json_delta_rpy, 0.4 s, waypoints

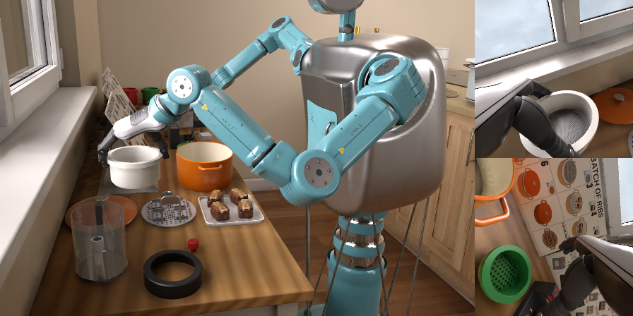R 413 -640 868, 3 -49 -87, 100 8 -1, 96, tips 15 -29 113, 21 122 114, 4 123 115. L 635 164 982, 1 -47 -88, -100 -3 1, 96, tips 16 17 121, 21 -109 122, 4 -105 126. Base. Camera 630 1091 1269, -22 -93 -30, -97 22 2

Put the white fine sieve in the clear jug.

{"right": {"position": {"x": -1.1, "y": -0.1, "z": -23.7}, "rotation": {"roll": 0.1, "pitch": -0.3, "yaw": 0.0}, "thumb": {"thumb_x": 0.0, "thumb_y": 0.0, "thumb_z": -0.1}, "index": {"index_x": -0.1, "index_y": 0.2, "index_z": -0.1}, "middle": {"middle_x": 0.0, "middle_y": -0.3, "middle_z": 0.2}}, "left": {"position": {"x": -1.6, "y": -0.1, "z": -21.7}, "rotation": {"roll": 0.0, "pitch": 0.0, "yaw": -0.1}, "grip": 0.98, "thumb": {"thumb_x": -1.7, "thumb_y": -14.2, "thumb_z": 3.0}, "index": {"index_x": -1.8, "index_y": 16.8, "index_z": 4.0}, "middle": {"middle_x": 1.6, "middle_y": 11.7, "middle_z": 1.5}}, "base": {"forward": 0.0, "left": 0.2, "turn_left": 0.0}}
